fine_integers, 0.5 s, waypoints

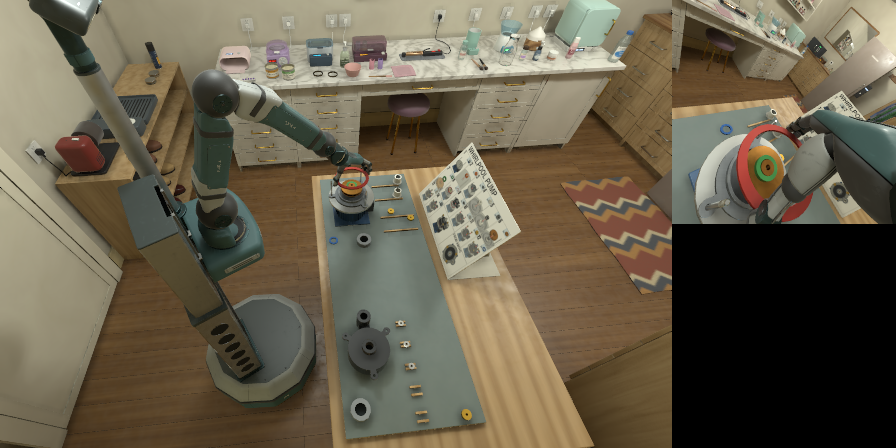R 532 -3 1085, 2 0 -100, 100 -4 2, 96, tips 15 -20 119, 22 112 121, 4 113 122. Base. Camera 6 -718 1921, 34 53 -78, 84 -54 0
53249,-306,108541,22610,21674,197,9600,1493,-2029,11862,2174,11240,12106,434,11289,12207,0,0,0

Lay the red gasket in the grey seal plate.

53249,-306,104341,22670,21575,170,9600,1483,-1358,12078,2109,10484,12347,432,10772,12343,2,1,-10
